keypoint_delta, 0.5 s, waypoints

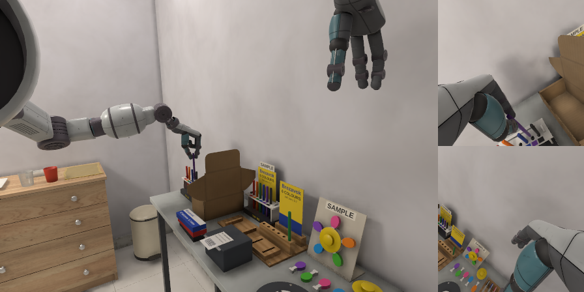R 253 -5 511, 0 100 0, 76 0 65, 119, tips 21 -14 152, 30 130 154, 6 130 155. L -136 311 1234, 7 100 0, -87 6 -49, 0, tips 21 -44 153, 24 -69 155, 9 -55 79. Base. Camera 542, -1 21 98, 100 4 0

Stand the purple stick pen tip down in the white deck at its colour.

R500500500 L498526499497501497505501502t501487496i502513495m500500500 B500500500
